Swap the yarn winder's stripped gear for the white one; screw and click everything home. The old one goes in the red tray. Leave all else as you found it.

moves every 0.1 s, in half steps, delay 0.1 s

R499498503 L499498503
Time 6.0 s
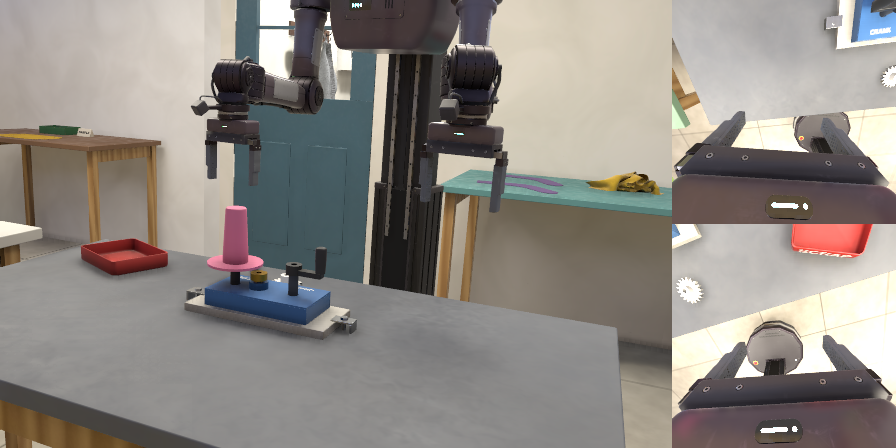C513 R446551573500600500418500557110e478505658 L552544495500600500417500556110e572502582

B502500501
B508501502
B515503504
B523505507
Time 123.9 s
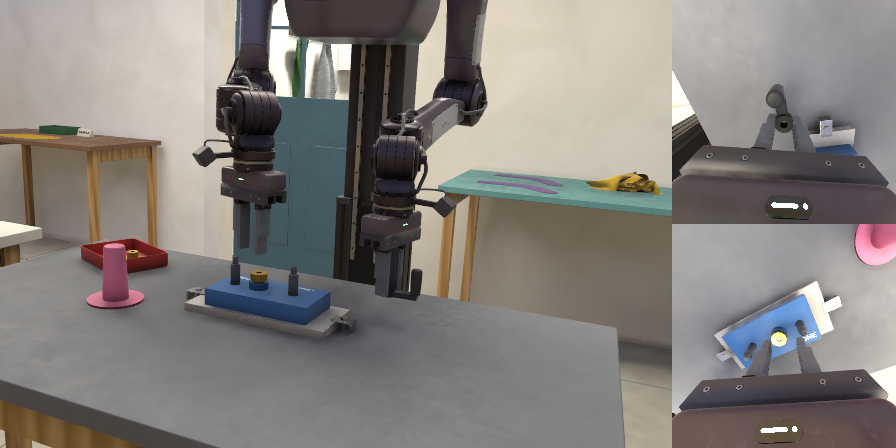C513 R467564489500600500430500572036e456504578 L522578485500600500440500420024e562503563

R401484514500516500500 L407452495500502500500
R399494515500516500500 L407458495
R399500515500516500500 L405462496500502500500
R401504514501516502500 L418476495
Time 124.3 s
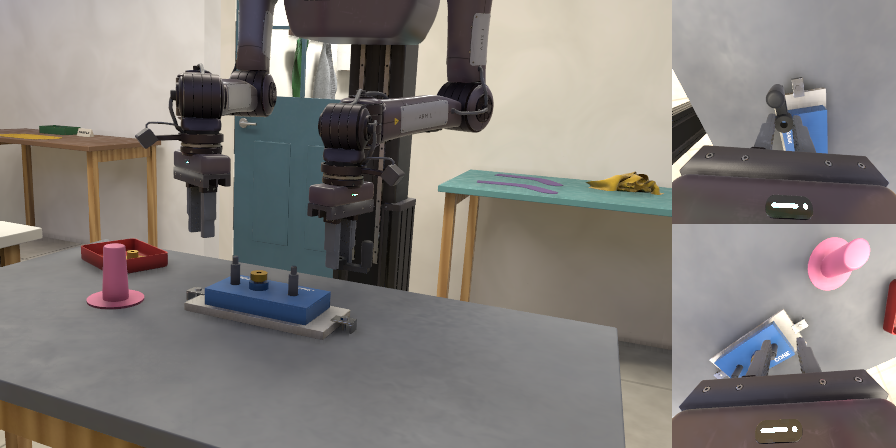C513 R445560491500600500440501580036e455504580 L502568483500600500439500421024e561505549

R400508512501516502500 L435492497501502502500
R405510513500516500500 L460506501
R411512513498516501500 L484516502498502501500
R431510510499516503500 L498514501
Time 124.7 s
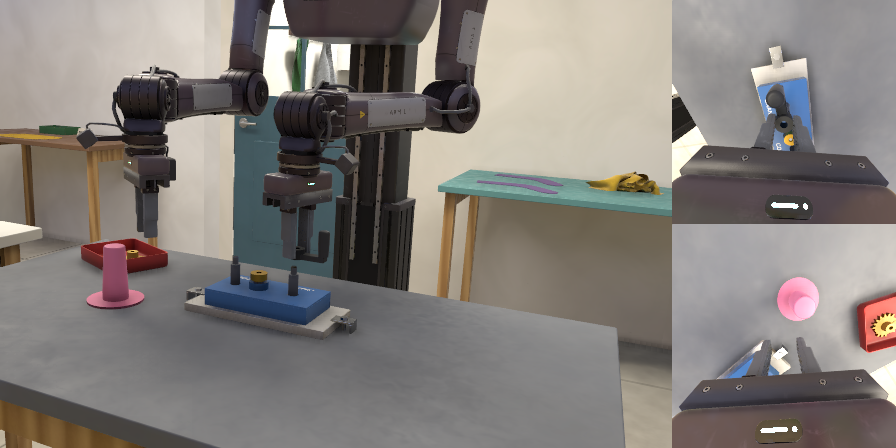C513 R423562494501600500450500587036e451504579 L487566482500600501438501421024e553505541

R454506508501516502500
R476502504500510500500 L503500501
hold
hold
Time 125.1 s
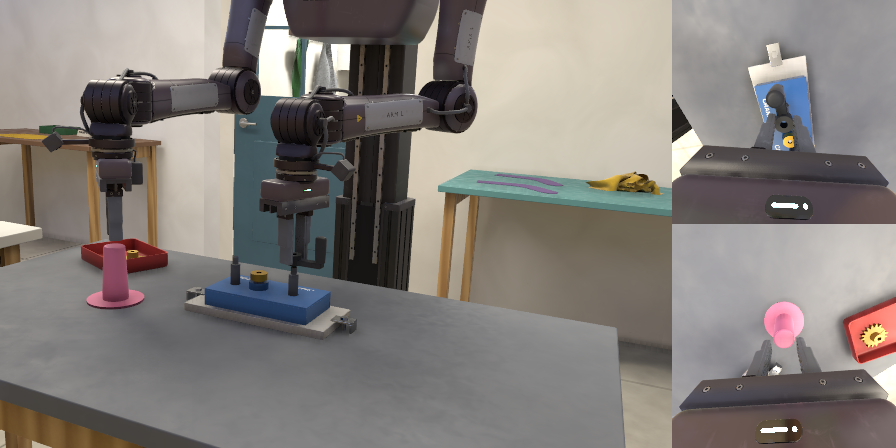C513 R411564495500600500460500591036e447503577 L486568482500600500438500422024e552505542

hold
hold
L503498501
R503498503 L504498501
hold
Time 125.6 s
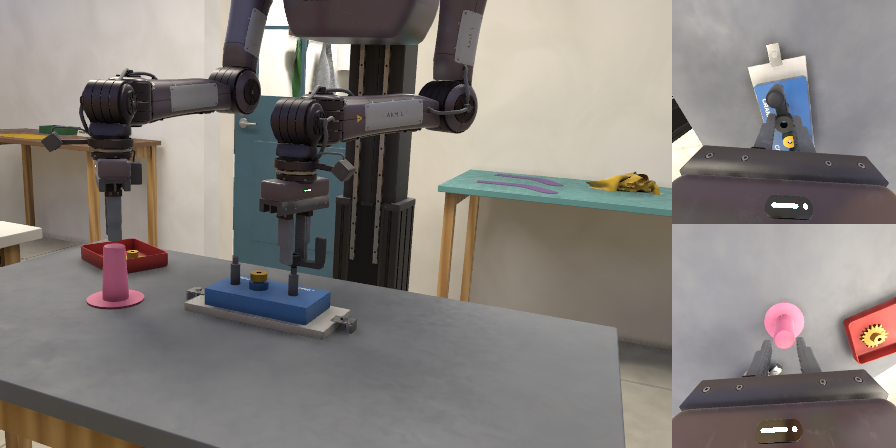C513 R411564495500600500460500591036e447503577 L486568482500600500438500422024e552505542

hold
L503498501
R502498499
hold
L500500500
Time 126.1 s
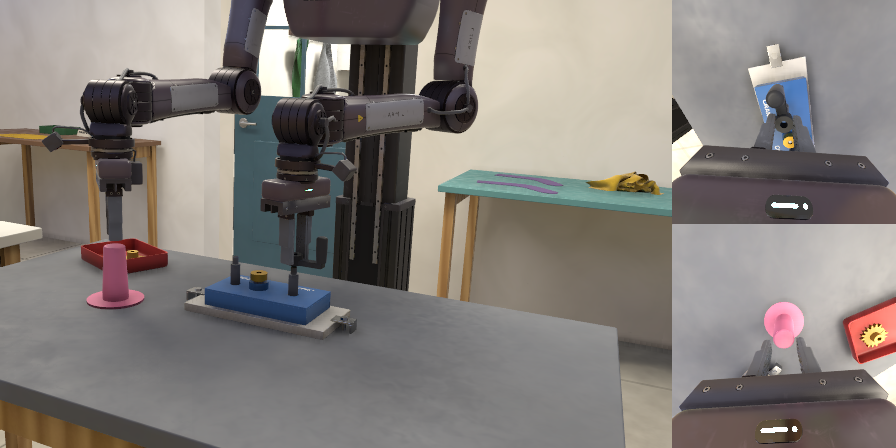C513 R411564495500600500460500591036e447503577 L487568482500600500438500422024e553505542

L500502500
L501504502
L503506501
L503506501
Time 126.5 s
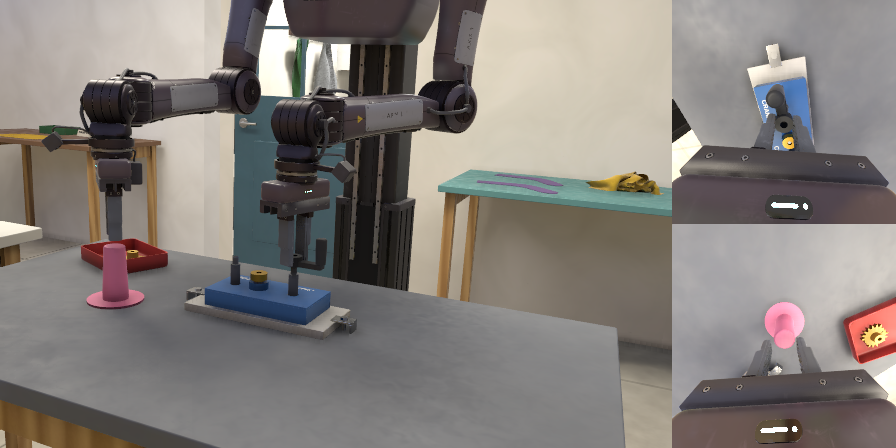C513 R411564495500600500460500591036e447503577 L487569482500600500438500422024e552505542

L501506502
L503510501
L503508501
L501508502
